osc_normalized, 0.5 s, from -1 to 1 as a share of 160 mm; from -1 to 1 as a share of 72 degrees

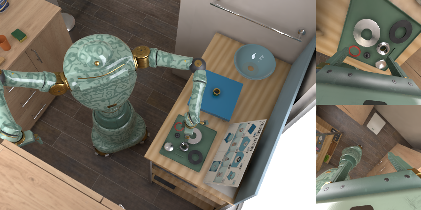R 345 -454 373, 0 0 -100, 0 -100 0, 110. L 479 367 121, -1 0 -100, 83 -55 -1, 110. Base. Camera 971 -50 1808, -38 17 -91, 36 93 2

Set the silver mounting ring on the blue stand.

[0.000, 0.000, 0.000, 0.000, 0.000, 0.000, -1.00, 0.038, 0.228, -0.247, -0.001, -0.003, 0.026, -1.00, 0.000, 0.000, 0.000]
